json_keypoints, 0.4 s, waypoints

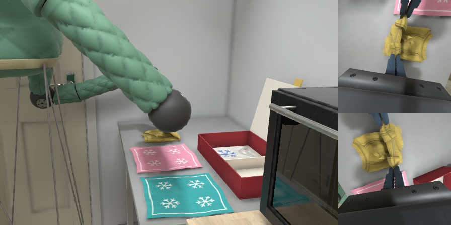R 594 205 125, 36 14 -92, 93 -9 35, 4. L 607 323 124, 30 -36 -88, -93 9 -36, 2. Base. Camera 199 -1071 506, 30 92 -26, 95 -31 1
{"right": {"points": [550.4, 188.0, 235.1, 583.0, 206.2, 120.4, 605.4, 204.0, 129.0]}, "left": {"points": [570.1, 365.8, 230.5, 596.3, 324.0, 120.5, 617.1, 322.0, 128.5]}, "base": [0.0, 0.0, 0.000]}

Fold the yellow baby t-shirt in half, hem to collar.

{"right": {"points": [505.9, 192.9, 200.6, 545.9, 209.6, 88.0, 568.0, 207.5, 98.2]}, "left": {"points": [526.1, 370.2, 197.2, 558.9, 327.7, 89.3, 579.8, 325.7, 98.9]}, "base": [-0.1, -0.2, 0.000]}
